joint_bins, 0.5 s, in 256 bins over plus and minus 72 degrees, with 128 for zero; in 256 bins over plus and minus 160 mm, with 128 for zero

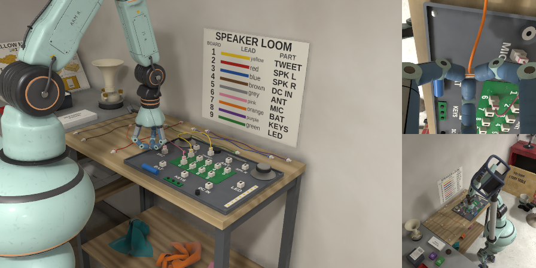R joints 3 26 133 7 16 14, 343 -9 57, 0 3 -100, 92 -39 -1, 7, tips 0 -12 132, 12 8 132, -7 4 129. Torso joints 306. Base. Camera -412 -900 603, 69 61 -39, 67 -74 2

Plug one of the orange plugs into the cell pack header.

146 126 125 160 140 92 0 128 128 128 128 128 128 126 129 129 128 128 128 128
